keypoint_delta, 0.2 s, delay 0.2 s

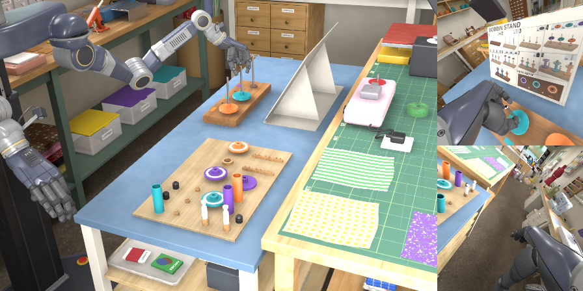R -402 635 919, 0 100 0, 85 0 -53, 96, tips 15 -12 123, 21 106 124, 4 106 125, -13 107 122, -28 104 102. L 52 662 1768, 14 95 -27, -89 0 -46, 18, tips 15 -24 124, 15 -70 126, 6 -43 74, -10 -40 66, -21 -39 59. Base. Camera 808, -2 48 88, 100 5 0

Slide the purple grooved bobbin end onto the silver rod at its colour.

R500500500500500500500500500 L498454431504501501495501497t500500500i500500500m500500500r500500499l500500500 B500500500
